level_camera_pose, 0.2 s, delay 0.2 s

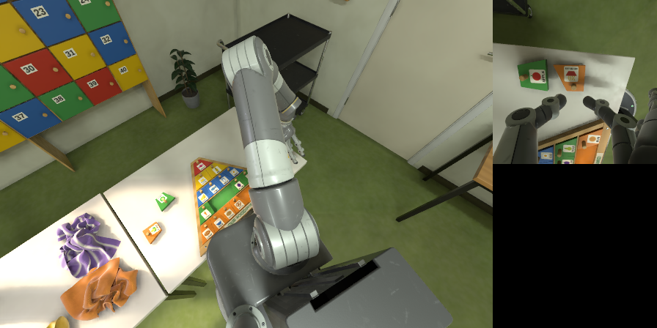R 168 861 645, 0 100 -1, 73 -1 -69, 29, tips 0 -28 176, 30 124 157, 0 25 178, -30 125 157. Base. Camera 946, 0 85 53, 100 0 0
R542715411500600499573499431029t500500500i500500500m500500500r500500500 B500500500

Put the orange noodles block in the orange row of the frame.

R543720412500600500574500433030t500499500i500499501
